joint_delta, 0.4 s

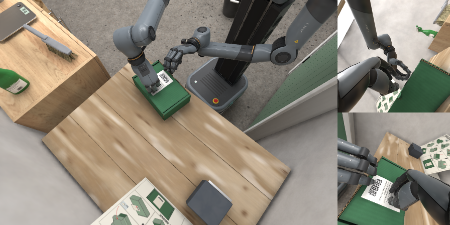R joints 46 16 -33 72 60 -83 -39, 601 -22 95, -12 -14 -98, 17 97 -16, 10, tips 16 33 123, 25 60 124, 6 60 124, -14 60 121. L joints 9 12 -63 82 -87 -74 86, 505 -12 106, 80 35 -48, -56 18 -81, 20, tips 17 -38 124, 26 -74 125, 6 -74 125, -15 -75 121. Torso joints 710. Base. Camera 783 318 754, -20 -27 -94, -76 65 -2

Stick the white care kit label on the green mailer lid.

R504495496477503503493507t500500500i500500500m500513506r500501501 L463539474538488504562487t500495500i499510500m500510500r500508500 B500500500
